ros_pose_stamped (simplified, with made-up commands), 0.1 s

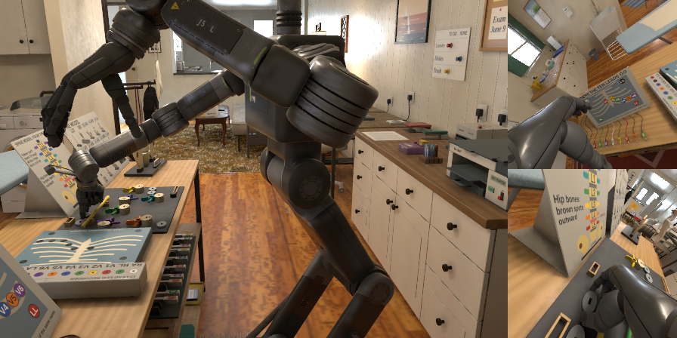R 535 -389 783, 14 -2 -99, -14 -99 0, 26, tips 15 17 125, 15 72 125, 6 44 74, -10 40 66, -21 39 60. L 421 351 1176, -1 3 -100, -100 0 1, 96, tips 15 12 123, 21 -106 124, 4 -106 125, -13 -107 122, -28 -104 102. Base. Camera 379 1037 1297, -28 -92 -27, -95 30 -2
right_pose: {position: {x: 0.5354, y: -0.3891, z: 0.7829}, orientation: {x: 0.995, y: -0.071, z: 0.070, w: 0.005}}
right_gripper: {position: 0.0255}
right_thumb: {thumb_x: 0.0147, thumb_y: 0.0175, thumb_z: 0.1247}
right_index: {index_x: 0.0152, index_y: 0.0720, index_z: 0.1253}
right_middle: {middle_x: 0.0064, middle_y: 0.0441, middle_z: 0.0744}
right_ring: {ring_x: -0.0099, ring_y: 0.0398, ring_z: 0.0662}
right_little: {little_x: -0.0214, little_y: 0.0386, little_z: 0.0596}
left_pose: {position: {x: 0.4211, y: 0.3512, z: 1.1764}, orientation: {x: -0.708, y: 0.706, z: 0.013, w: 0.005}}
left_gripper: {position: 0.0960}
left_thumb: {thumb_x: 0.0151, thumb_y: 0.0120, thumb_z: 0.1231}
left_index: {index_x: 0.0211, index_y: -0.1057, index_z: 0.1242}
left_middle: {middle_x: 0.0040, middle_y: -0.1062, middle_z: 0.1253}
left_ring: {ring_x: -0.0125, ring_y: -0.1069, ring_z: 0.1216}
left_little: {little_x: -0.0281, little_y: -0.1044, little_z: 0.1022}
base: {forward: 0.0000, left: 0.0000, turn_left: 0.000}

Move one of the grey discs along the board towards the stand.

right_pose: {position: {x: 0.5350, y: -0.3879, z: 0.7820}, orientation: {x: 0.995, y: -0.070, z: 0.070, w: 0.007}}
right_gripper: {position: 0.0089}
right_thumb: {thumb_x: 0.0158, thumb_y: 0.0270, thumb_z: 0.1234}
right_index: {index_x: 0.0162, index_y: 0.0644, index_z: 0.1238}
right_middle: {middle_x: 0.0064, middle_y: 0.0430, middle_z: 0.0715}
right_ring: {ring_x: -0.0099, ring_y: 0.0398, ring_z: 0.0637}
right_little: {little_x: -0.0209, little_y: 0.0391, little_z: 0.0571}
left_pose: {position: {x: 0.4209, y: 0.3511, z: 1.1766}, orientation: {x: -0.708, y: 0.706, z: 0.013, w: 0.006}}
base: {forward: 0.0000, left: -0.0001, turn_left: 0.000}
